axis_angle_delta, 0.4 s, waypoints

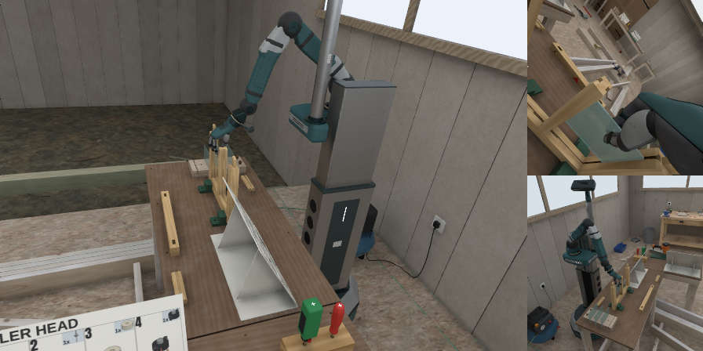R 139 515 233, 16 4 -99, -4 100 3, 0, tips 15 39 124, 21 53 126, 4 53 125. Base. Camera -1251 885 929, 80 -34 -49, -35 -93 9

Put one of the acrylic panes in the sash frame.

position: 0.0 -0.1 -7.0; rotation: 0.88 0.29 0.38 0.3; gripper: 0.0; thumb: 0.0 0.7 -0.2; index: 0.0 -0.4 -0.1; middle: 0.0 -0.3 -0.1
